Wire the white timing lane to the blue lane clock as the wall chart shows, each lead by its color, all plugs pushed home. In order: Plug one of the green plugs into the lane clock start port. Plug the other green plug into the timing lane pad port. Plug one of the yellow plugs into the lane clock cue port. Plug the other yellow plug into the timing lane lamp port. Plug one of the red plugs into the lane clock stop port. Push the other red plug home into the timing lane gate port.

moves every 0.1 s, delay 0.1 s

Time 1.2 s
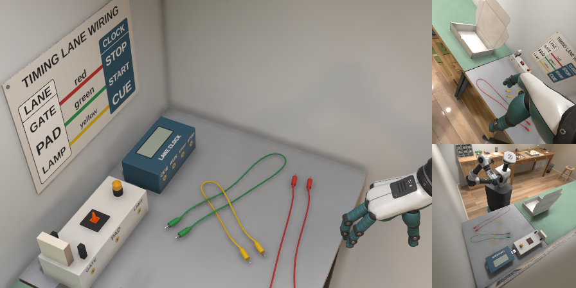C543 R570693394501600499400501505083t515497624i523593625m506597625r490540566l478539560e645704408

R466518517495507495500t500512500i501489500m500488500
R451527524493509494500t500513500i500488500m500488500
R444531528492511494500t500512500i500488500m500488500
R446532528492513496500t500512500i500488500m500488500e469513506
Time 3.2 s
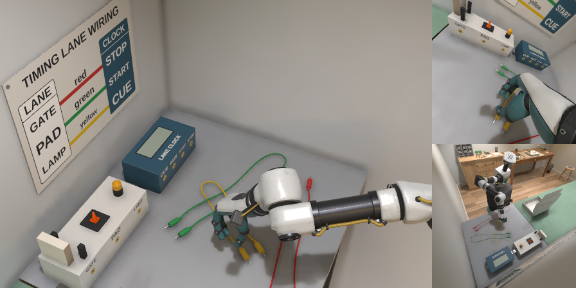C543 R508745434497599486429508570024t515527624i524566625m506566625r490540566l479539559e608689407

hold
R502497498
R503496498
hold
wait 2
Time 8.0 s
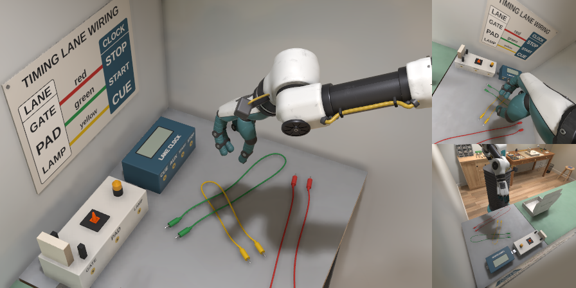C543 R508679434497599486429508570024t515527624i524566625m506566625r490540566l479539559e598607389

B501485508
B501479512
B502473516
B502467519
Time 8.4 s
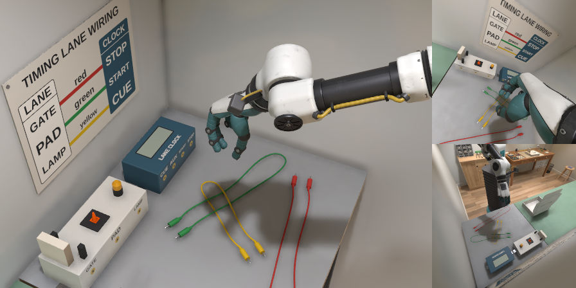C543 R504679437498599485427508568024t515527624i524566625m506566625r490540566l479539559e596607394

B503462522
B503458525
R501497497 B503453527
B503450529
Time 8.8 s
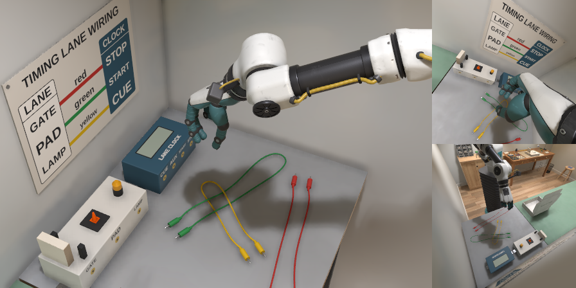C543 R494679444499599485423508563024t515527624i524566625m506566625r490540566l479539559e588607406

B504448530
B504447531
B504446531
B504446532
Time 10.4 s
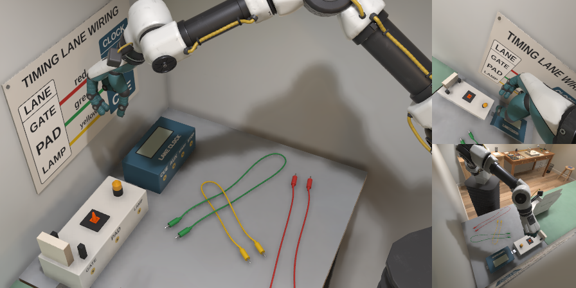C543 R446679466503599486408509539024t515527624i524566625m506566625r490540566l479539559e546607457

hold
hold
hold
hold
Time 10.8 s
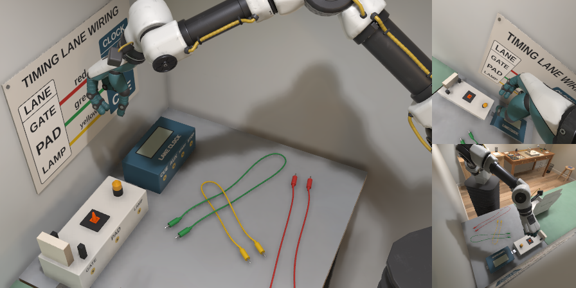C543 R446679466503599486408508539024t515527624i524566625m506566625r490540566l479539559e546607457

R503501500
R506504500500501501500
R511511499500501502500
R516518499499502503500
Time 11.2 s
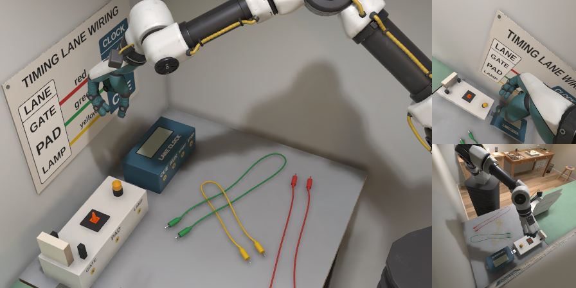C543 R447681466502599486409508540024t515527624i524566625m506566625r490540566l479539559e547607459

R521525499497503503500
R523528500496505504500
R526532501495506504500
R527533501494506505500
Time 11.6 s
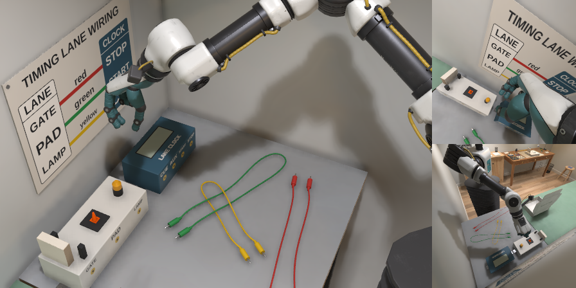C543 R454691467497598482410506544024t515527624i524566625m506566625r490540566l479539559e554613472

R526532501494506505500
R524531501495507505500
R522530500496508504500
R519530499498509503500
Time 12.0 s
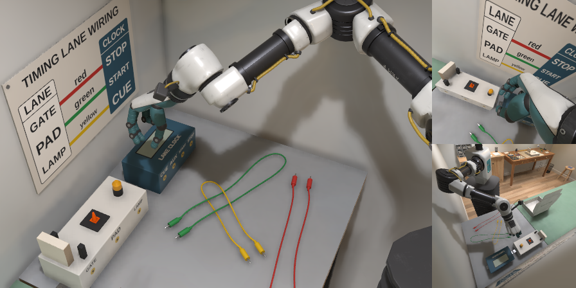C543 R463703467489596476415504552024t515527624i524566625m506566625r490540566l479539559e565636490

R516526498499508502500e517586506
R509516498e511565499
R504506497499502500500e504537497
R501500499
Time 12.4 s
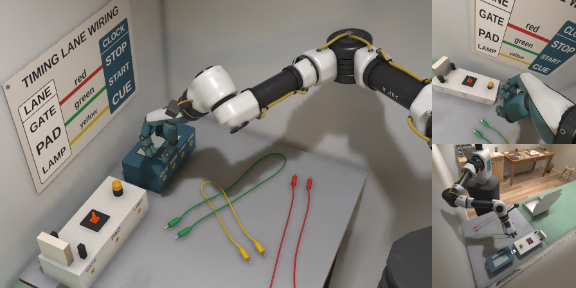C543 R468712467485596475419502559024t515527624i524566625m506566625r490540566l479539559e572666494

hold
hold
hold
R501499499e500508498
R501501499501501500500e500522495
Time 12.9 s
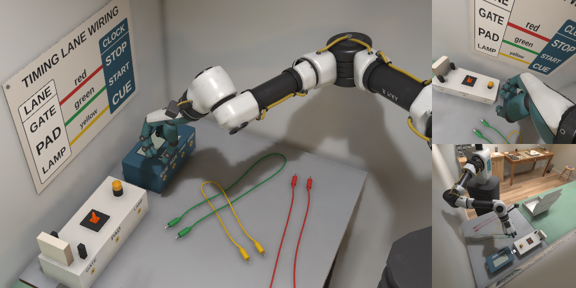C543 R468712467485596475419503559024t515527624i524566625m506566625r490540566l479539559e572668494

R503509498502504499500
R506519496503507497500
R509529494504510496500
R512541493505514495500
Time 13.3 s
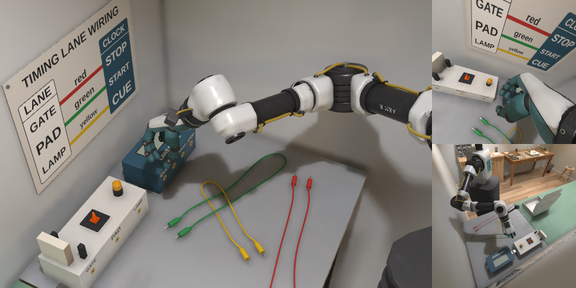C543 R469719466486597479425503566024t515527624i524566625m506566625r490540566l479539559e571689486

R515552493506517494500
R515559492506518494500
R514558492506517494500
R511550493506513495500
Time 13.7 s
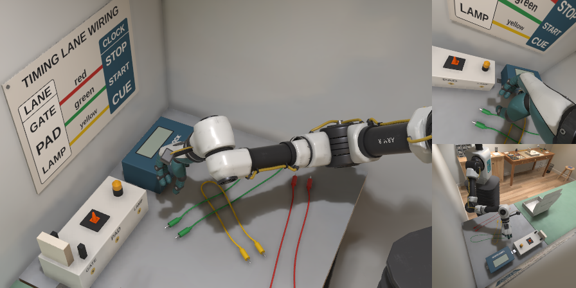C543 R475740464490599488441503581024t515527624i524566625m506566625r490540566l479539559e572714465

R508538496505508497500
R504522498503504499500
R502510500
hold
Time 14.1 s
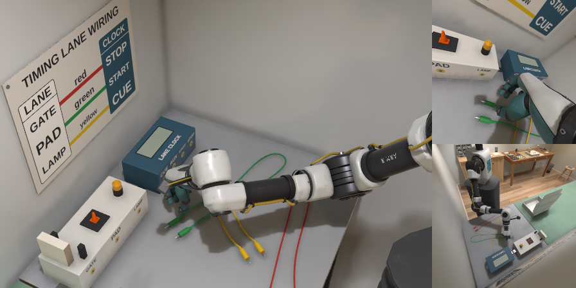C543 R477752463492599493448502585024t515527624i524566625m506566625r490540566l479539559e573720456

R501499500500500500500
hold
R501498499
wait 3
R499498499
hold
hold
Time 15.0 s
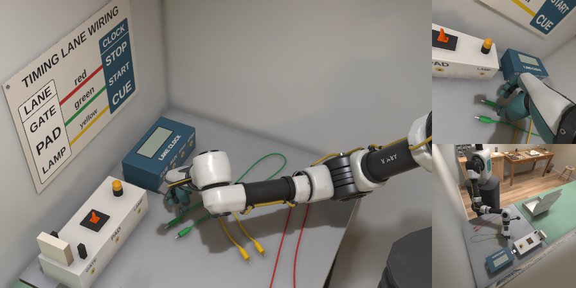C543 R477752463492599493448502585024t515527624i524566625m506566625r490540566l479539559e573720456

hold
R501502498
R500506497
R499512497
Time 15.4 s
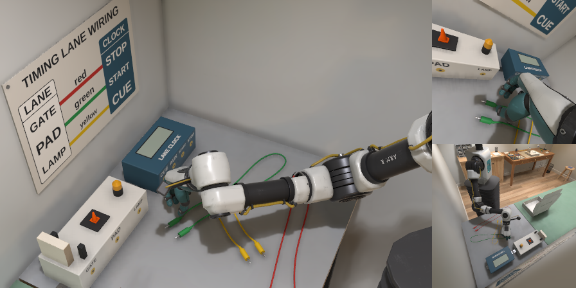C543 R476752463492599493448502585024t515527624i524566625m506566625r490540566l479539559e572720455

R499515497
R499515497
R500514498
R500511498
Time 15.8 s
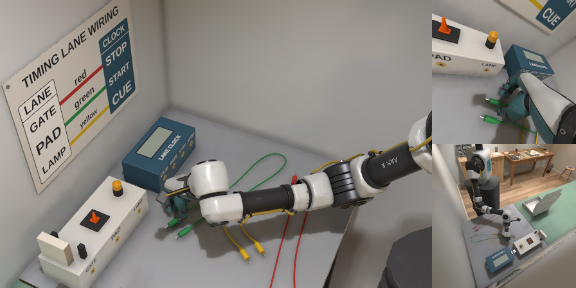C543 R475759462492599493448502585024t515527624i524566625m506566625r490540566l479539559e573722452

R501508499t500504500i500496500m500496500
R501504499
R501502500t500504500i500495500m500496500
Rt500504500i500495500m500496500
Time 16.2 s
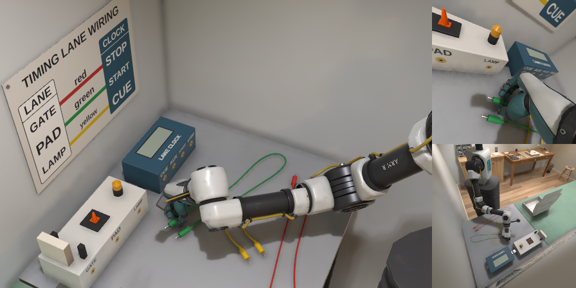C543 R475762462492599494448501585017t515531624i524562625m506562625r490540566l479539559e573723451

Ri500495500
Rt500503500i500495500m500496500
Rt500504500i500495500m500496501
Rt500499500i500498500
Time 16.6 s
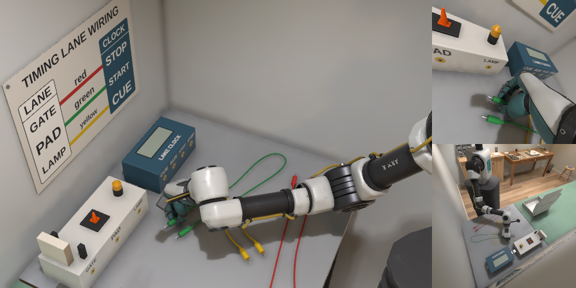C543 R475762462492599494448501585010t515533624i524557626m506558625r490540566l479539559e573723451

Ri500500499m500496501
Rt500507498i499496499m500498499r500500499
Rt501516496i499493498m500497498r500500497l500500498
Rt502521493i498490497m500495496
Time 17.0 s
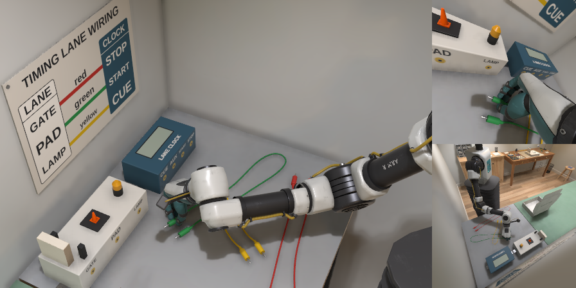C543 R475762462492599494448501585008t515533624i524556625m506556625r490540566l479539559e573723451

Rr500500497l500500497
Ri497489496m499493497r500500497
R501497499r500500497l501501498
R502492500500501500500i498489496r500500497l501501498
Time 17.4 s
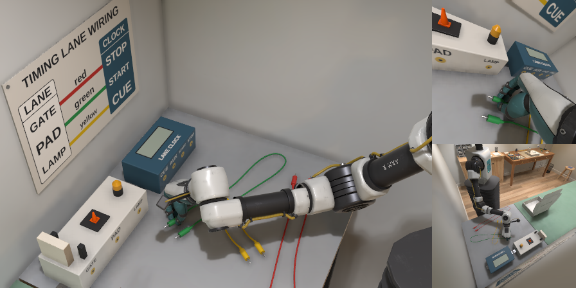C543 R476762462492599493448501585006t515536624i523556626m506556625r490540562l479540556e573723451

R506481507500507500500
R512469518500516500500r500500497l500500498
R517465530501526500500
R521473537501532499500m500492496r500501498l500500498
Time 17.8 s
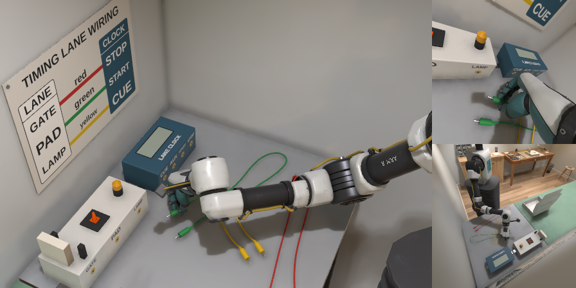C543 R478754467491599494460501592006t515536624i524556626m506556625r491540559l479540553e573721454

R521483542501535499500
R521490543500536499500
R520495545501537499500r499501499l500501499
R519499545501536499500
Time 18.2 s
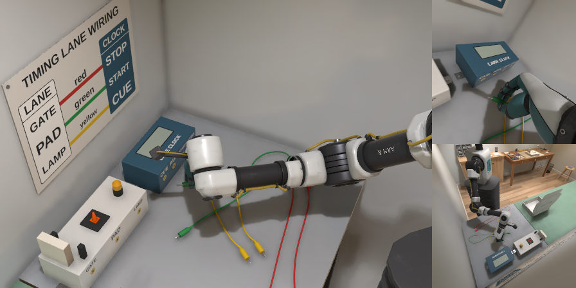C543 R486749483490600499505501600005t515536624i524556626m506556625r491541558l479540552e570715462

R515503545501534499500
R510506544500532500500r500501499l500501499
R504508537500526500500
R498508527501518501500
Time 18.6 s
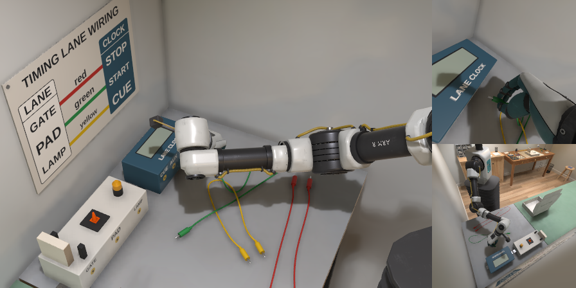C543 R490751501492600503548501588005t515536624i524556626m506556625r490542556l478542551e564709465

R496507514501509500500
R496503506
hold
R500498500
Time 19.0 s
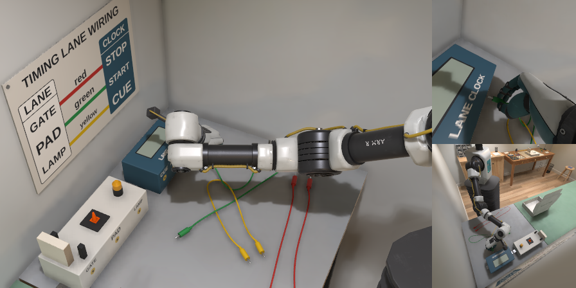C543 R489754507492600505558500581005t515536624i524556626m506556625r490542556l478542551e556706461

hold
R501499499500500501500
hold
hold
R500497499
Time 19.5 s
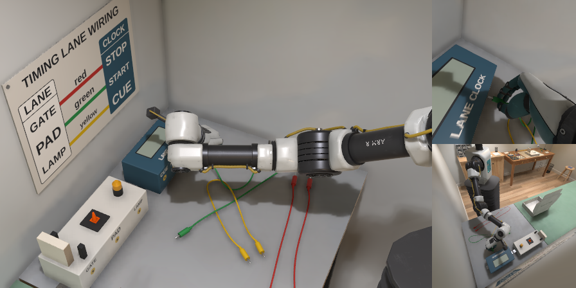C543 R489754507492600505558501581005t515536624i524556626m506556625r490542556l478542551e556707461

R499496499
R497496499
R497497500
R496498501
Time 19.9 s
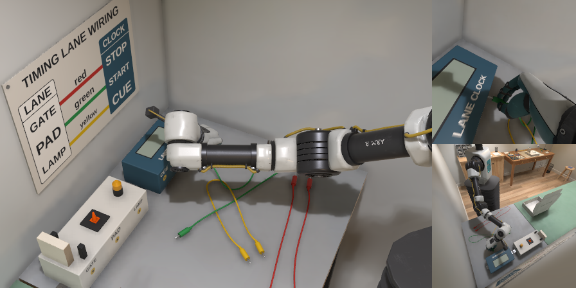C543 R488753507492600505558501581005t515536624i524556626m506556625r490542556l478542551e555706460

R496498502
R496498502
R497498502
R498498501
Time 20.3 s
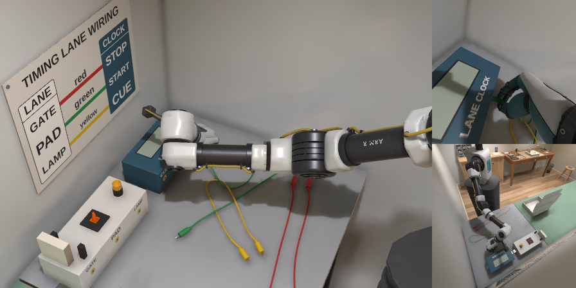C543 R486754508492600505558501581005t515536624i524556626m506556625r490542556l478542551e552705458

hold
hold
hold
R497497500t503522492i497488495m499491496r500501500
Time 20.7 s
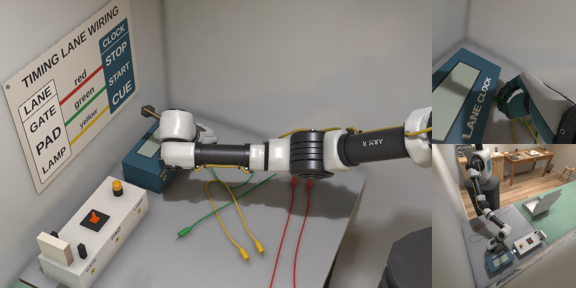C543 R485754508492600505558501581005t515536624i524556626m506556625r490542556l478542551e551704458

R495497501
R493497501t503522491i497487495
R494497501t503522491m500490495
R494497500
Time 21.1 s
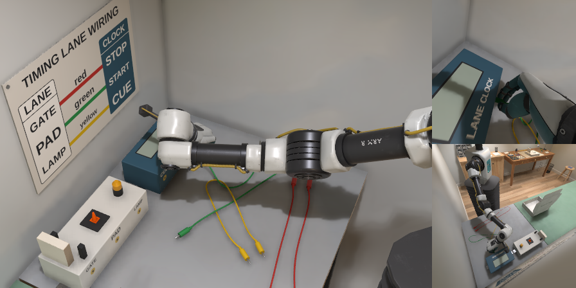C543 R484753508492600505558501581005t513536624i523556626m505556625r490543556l478542551e549703456

R493497500
R492497501
R491497501
hold
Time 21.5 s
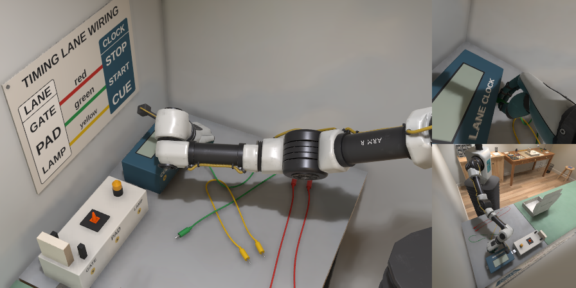C543 R483753509493600505559500581005t513537624i523556626m506556625r490543556l478542551e547702455

R494497500
hold
hold
R498497499t503516494i498490496m500492496
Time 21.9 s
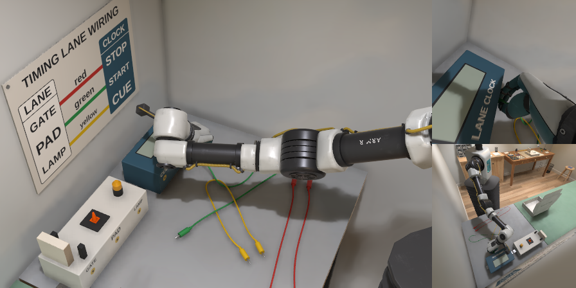C543 R483753509493600505559500581005t513537624i523556626m506557625r490543556l478542551e546701454

R502497498t501506499i500496499m500497499
R503497498t500499500i500501500m500501500
R503498498t500497500i500503500m500503500
Rt499495500i500505500m500505500
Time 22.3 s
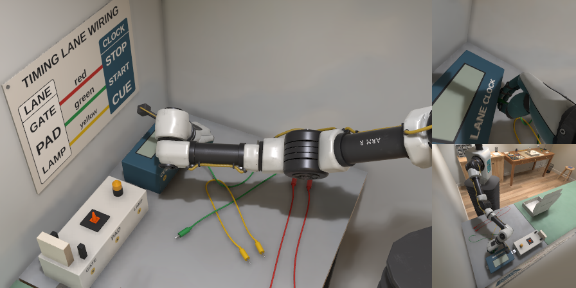C543 R483753509492600505558501581008t513535624i524558626m506558625r490543556l478542551e548702456

Rt501491500i500511500m500509500r500498503l500498504
Rt501494500i500508499m500507500r500497504l500499503
Ri500504499m500504500r500498506l501498506
Rt501499500l500499503
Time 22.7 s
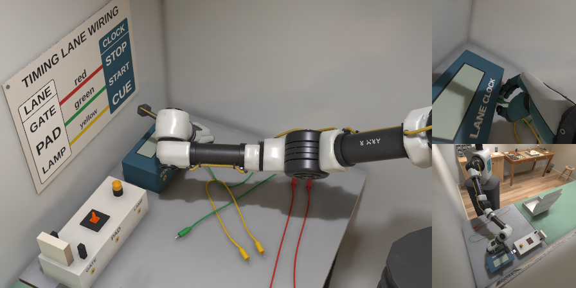C543 R483753509492600505558501581025t514528624i524567625m506567625r490540560l478540554e549703456

Ri500499500l500500503
Rr500500502l500500502
R502497499r500500502
Rr500500502
R503494498r500500502l501500501
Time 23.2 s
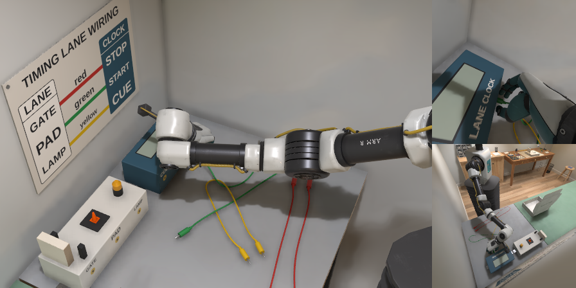C543 R483753509492600505558501581025t515527624i524566625m506567625r490540564l478540558e549703456

R505490496500498500500
R506481490501493500500
R507474482501486499500l500499501
R505470472501477499500
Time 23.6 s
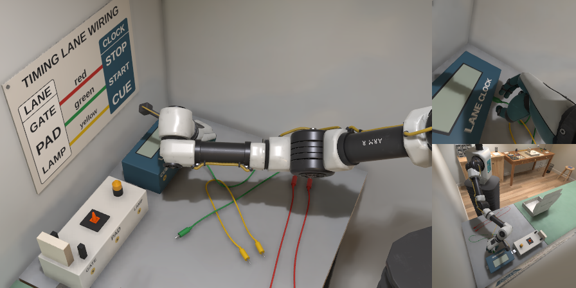C543 R484749507491599505554500584025t515527624i524566625m506567625r490540566l479540559e552704459

R502472465501470499500
R498476461501466499500
R494480459501465498500
R491482458501464499500
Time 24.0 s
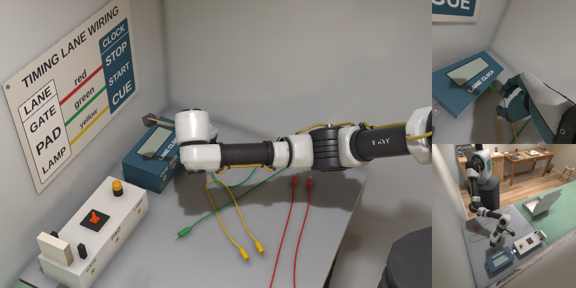C543 R485739493491600504517498598025t515527624i524566625m506567625r490540566l479539560e564708466

R490484456501464499500
R490487456501467500500
R489488456501471500500
R491492467500481500500
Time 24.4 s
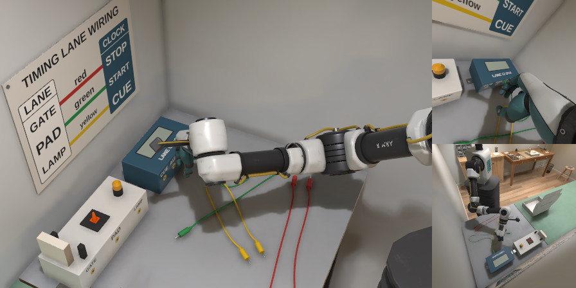C543 R481734477491600501471496596025t515527624i524566625m506567625r490540566l479539560e569711466

R494494479500490500500
R497497491
hold
hold
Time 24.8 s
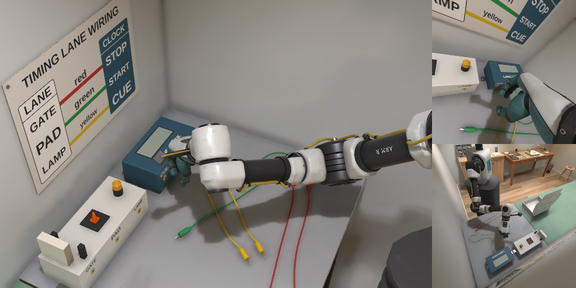C543 R478733469491600501459496591025t515527624i524566625m506567625r490540566l479539560e568714461

hold
R501499499
R501504499e501504502
R501513499e501512503
R501523499e501520504
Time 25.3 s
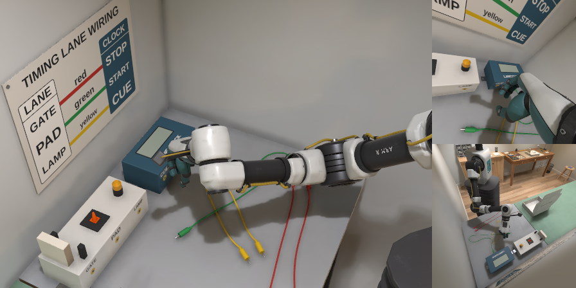C543 R478734470491600501459496591025t515527624i524566625m506567625r490540566l479539560e568715461

R501525500e501523505
R500523500e500522506
R500516499e498519508
Re498511507
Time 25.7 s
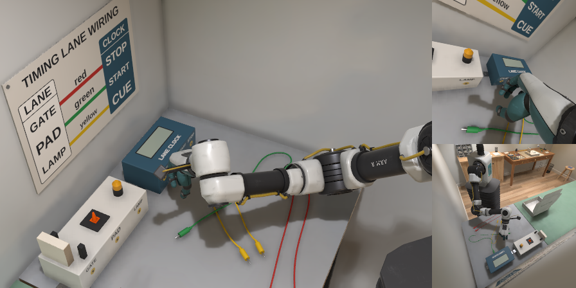C543 R478744470491600500459496591025t515527624i524566625m506567625r490540566l479539560e568723462

hold
hold
hold
hold
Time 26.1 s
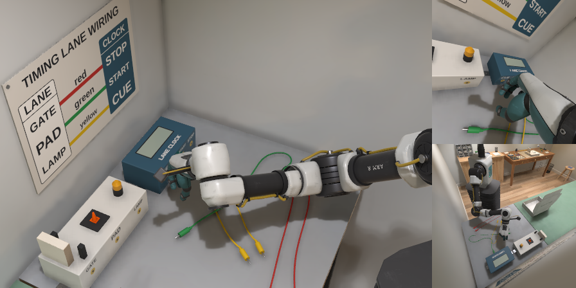C543 R478745470491600500459496591025t515527624i524566625m506567625r490540566l479539560e567726464

hold
R503499495500499500500
R505499489499498500500
R509502476498496500500
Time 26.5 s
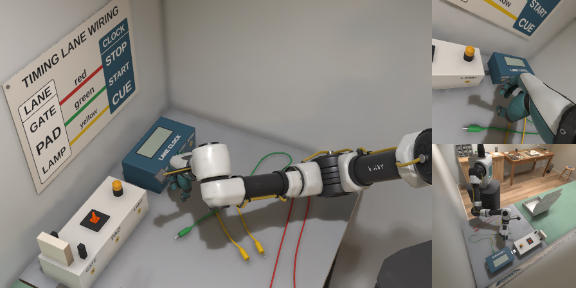C543 R479745469491600500459496591025t515527624i524566625m506567625r490540566l479539560e568726463

R511506467496494500500
R511511466496493499500
R509512474497494499500
R506511485498496499500
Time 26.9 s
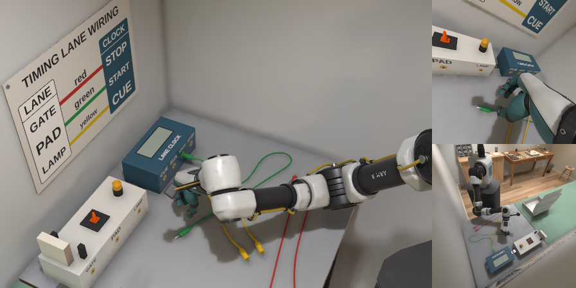C543 R483749456492600495451501587025t515527624i524566625m506567625r490540566l479539560e571732457

R503506493499498500500
R501502498
hold
hold
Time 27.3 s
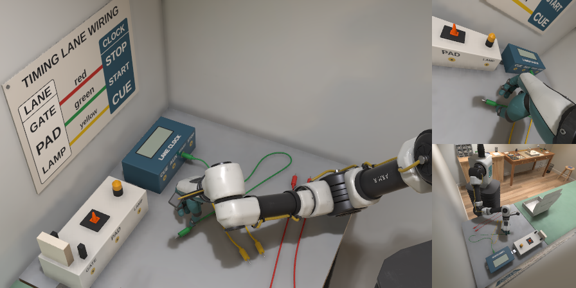C543 R483751455492599494449501586025t515527624i524566625m506567625r490540566l479539560e572733456

hold
R500502499
R499506499500499500500
R498512498
R498515498
